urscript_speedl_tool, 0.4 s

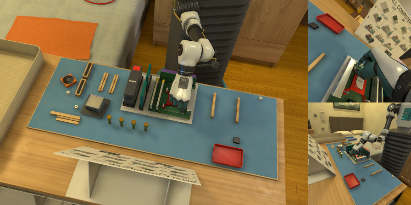R 163 1049 687, 1 100 -4, -20 -3 -98, 5, tips 15 32 124, 16 62 126, 6 44 73, -10 40 66, -22 40 59. Base. Camera 1113, 4 83 55, 100 -5 0

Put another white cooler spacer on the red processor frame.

speedl(in_tool([-0.001, 0.001, -0.024, 0.00, 0.00, 0.00]), a=5)
rq_move(239)
set_thumb([0.000, 0.000, 0.000])
set_index([0.000, 0.000, 0.000])
set_middle([0.000, 0.000, 0.003])
set_ring([0.000, 0.000, 0.000])
set_little([0.001, -0.001, 0.003])
set_base([0.000, 0.000, 0.000])
